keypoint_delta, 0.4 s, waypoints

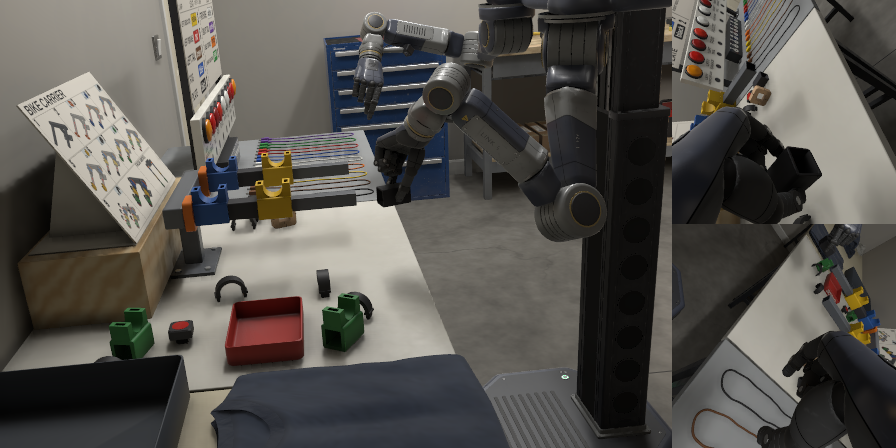R 58 359 1856, -26 97 -2, 6 0 -100, 38, tips 15 10 125, 15 83 125, 7 44 74, -10 40 66, -21 39 60. L 79 397 1262, -33 94 -10, 29 0 -96, 17, tips 16 -24 124, 15 -68 126, 6 -45 63, -10 -43 56, -22 -42 51. Base. Camera 560, -3 34 94, 100 8 0

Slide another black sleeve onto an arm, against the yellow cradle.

R500500500500500496500500505t500500500i500500500m500500499r500500500l500501500 L489506512489500531508500504t501485496i502515496m500500500r500501500l501500500 B500500500
